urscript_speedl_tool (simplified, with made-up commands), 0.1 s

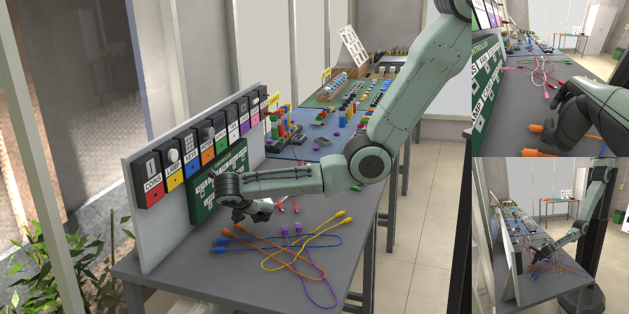R -17 659 1174, -25 86 45, 86 -1 50, 10, tips 22 36 129, 24 77 131, 8 52 89, -13 49 80. Base. Camera 1550, -3 36 93, 100 8 0

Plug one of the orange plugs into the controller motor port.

speedl(in_tool([-0.038, -0.018, 0.022, -0.01, 0.04, 0.07]), a=5)
rq_move(233)
set_thumb([0.000, 0.000, 0.000])
set_index([0.000, 0.000, 0.000])
set_middle([0.000, 0.000, 0.000])
set_ring([0.000, 0.000, 0.000])
set_base([0.000, 0.000, 0.00])
